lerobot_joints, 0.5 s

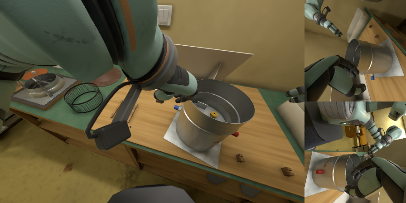R joints 80 139 -51 120 -42 88 58, 321 -348 293, 43 5 -90, -10 99 0, 26, tips 12 20 104, 18 58 105, 4 58 105. L joints 113 39 -47 125 114 -100 54, 343 -61 276, 42 5 -91, -10 100 0, 26, tips 13 -20 104, 17 -59 105, 4 -58 105. Torso joints 182. Base. Head -4 36. Camera 185 -8 447, 66 -5 -75, -6 -100 1
{"right_j1.pos": 80.3, "right_j2.pos": 138.9, "right_j3.pos": -51.1, "right_j4.pos": 120.1, "right_j5.pos": -42.3, "right_j6.pos": 88.3, "right_j7.pos": 58.0, "right_grip.pos": 32, "right_thumb_x.pos": 12.5, "right_thumb_y.pos": 19.8, "right_thumb_z.pos": 104.1, "right_index_x.pos": 17.6, "right_index_y.pos": 58.3, "right_index_z.pos": 105.0, "right_middle_x.pos": 3.7, "right_middle_y.pos": 58.4, "right_middle_z.pos": 105.1, "left_j1.pos": 112.8, "left_j2.pos": 39.3, "left_j3.pos": -47.3, "left_j4.pos": 125.3, "left_j5.pos": 113.6, "left_j6.pos": -99.8, "left_j7.pos": 53.6, "left_grip.pos": 33, "left_thumb_x.pos": 13.0, "left_thumb_y.pos": -19.6, "left_thumb_z.pos": 103.9, "left_index_x.pos": 17.2, "left_index_y.pos": -58.8, "left_index_z.pos": 104.8, "left_middle_x.pos": 3.7, "left_middle_y.pos": -58.4, "left_middle_z.pos": 104.9, "t1.pos": 182.0, "forward.pos": 0.0, "left.pos": 0.0, "turn_left.pos": 0.0, "pan.pos": -3.6, "tilt.pos": 36.4}

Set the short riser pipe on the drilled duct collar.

{"right_j1.pos": 86.5, "right_j2.pos": 142.0, "right_j3.pos": -57.3, "right_j4.pos": 117.8, "right_j5.pos": -46.7, "right_j6.pos": 96.7, "right_j7.pos": 52.3, "right_grip.pos": 32, "right_thumb_x.pos": 13.0, "right_thumb_y.pos": 20.0, "right_thumb_z.pos": 103.8, "right_index_x.pos": 17.2, "right_index_y.pos": 58.3, "right_index_z.pos": 105.4, "right_middle_x.pos": 3.7, "right_middle_y.pos": 58.4, "right_middle_z.pos": 105.0, "left_j1.pos": 96.4, "left_j2.pos": 58.8, "left_j3.pos": -34.1, "left_j4.pos": 129.5, "left_j5.pos": 123.0, "left_j6.pos": -99.4, "left_j7.pos": 34.1, "left_grip.pos": 33, "left_thumb_x.pos": 13.1, "left_thumb_y.pos": -19.6, "left_thumb_z.pos": 104.0, "left_index_x.pos": 17.2, "left_index_y.pos": -58.9, "left_index_z.pos": 104.8, "left_middle_x.pos": 3.7, "left_middle_y.pos": -58.4, "left_middle_z.pos": 104.9, "t1.pos": 181.6, "forward.pos": 0.1, "left.pos": 0.0, "turn_left.pos": 0.0, "pan.pos": -3.6, "tilt.pos": 36.4}
